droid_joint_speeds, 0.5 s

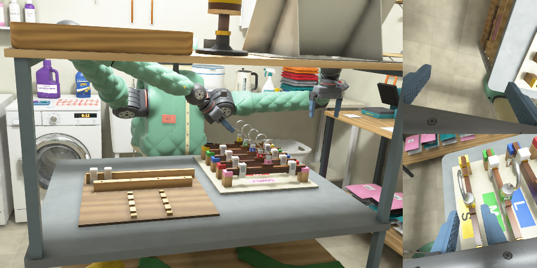R joints 130 27 -113 134 107 -18 10, 473 158 142, 0 74 -68, 100 0 0, 33. L joints 145 88 -116 119 106 -114 34, 516 564 208, 0 0 -100, 0 -100 0, 110. Torso joints 483. Base. Camera 1830 -345 500, -93 26 -26, 26 97 5

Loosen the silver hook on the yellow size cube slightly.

[0.23, -0.52, 0.25, -0.55, 0.76, -1.37, -0.24, 0.70, 0.00, 0.00, 0.00, 0.00, 0.00, 0.00, 0.00, 0.00, 0.002, 0.000, 0.000, 0.000]
